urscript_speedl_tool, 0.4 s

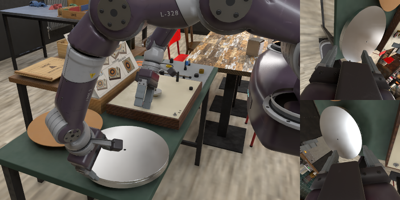R -16 465 870, -20 85 -50, 32 53 78, 78. L -127 498 594, 19 85 49, 32 -53 79, 78. Base. Camera 608, 1 46 89, 100 -2 0

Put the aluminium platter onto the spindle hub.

speedl(in_tool([-0.007, 0.087, 0.141, 0.00, 0.00, 0.00]), a=5) # right
rq_move(43) # right
speedl(in_tool([-0.005, -0.039, 0.095, 0.02, 0.00, -0.02]), a=5) # left
rq_move(43) # left
set_base([0.000, 0.000, 0.000])
